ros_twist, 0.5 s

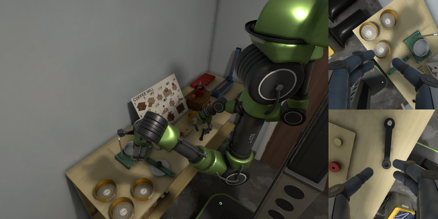R 401 -138 870, 5 0 -100, -89 -45 -4, 34, tips 0 -26 145, 12 25 147, -12 25 147. L 401 396 1157, 26 15 -95, 75 -65 10, 30, tips 0 24 146, 12 -23 147, -12 -23 147. Base. Camera -14 707 1765, 51 -59 -62, -76 -65 -1

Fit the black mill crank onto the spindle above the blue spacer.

right_twist: {linear: {x: -0.008, y: 0.012, z: -0.010}, angular: {x: 0.01, y: 0.04, z: 0.00}}
right_gripper: {position: 0.034}
right_thumb: {thumb_x: 0.000, thumb_y: 0.000, thumb_z: 0.000}
right_index: {index_x: 0.000, index_y: 0.000, index_z: 0.000}
right_middle: {middle_x: 0.000, middle_y: 0.000, middle_z: 0.000}
left_twist: {linear: {x: 0.000, y: 0.000, z: 0.000}, angular: {x: 0.00, y: 0.00, z: 0.00}}
left_gripper: {position: 0.030}
left_thumb: {thumb_x: 0.000, thumb_y: 0.000, thumb_z: 0.000}
left_index: {index_x: 0.000, index_y: 0.000, index_z: 0.000}
left_middle: {middle_x: 0.000, middle_y: 0.000, middle_z: 0.000}
cmd_vel: {linear: {x: 0.000, y: 0.000}, angular: {z: 0.000}}
